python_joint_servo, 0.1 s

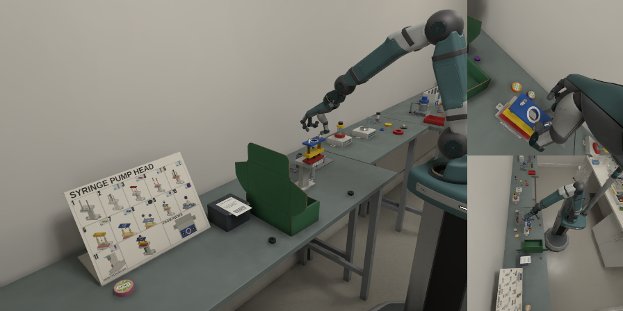R joints 77 11 119 14 -1, 191 -489 262, -1 1 -100, 25 -97 -1, 34, tips 15 13 109, 15 81 111, 6 44 74. Torso joints 662. Base. Camera 1136 545 763, -44 -81 -39, -87 50 -4
arm.servo_j([1.337, 0.186, 2.084, 0.236, -0.020])
arm.gripper.move(0.034)
arm.move_thumb(0.015, 0.013, 0.109)
arm.move_index(0.015, 0.081, 0.111)
arm.move_middle(0.006, 0.044, 0.074)
torso.move(0.662)
base.move(0.000, 0.000, 0.000)

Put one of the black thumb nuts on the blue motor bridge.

arm.servo_j([1.337, 0.188, 2.083, 0.237, -0.021])
arm.move_thumb(0.015, 0.014, 0.110)
arm.move_middle(0.006, 0.043, 0.074)
torso.move(0.687)
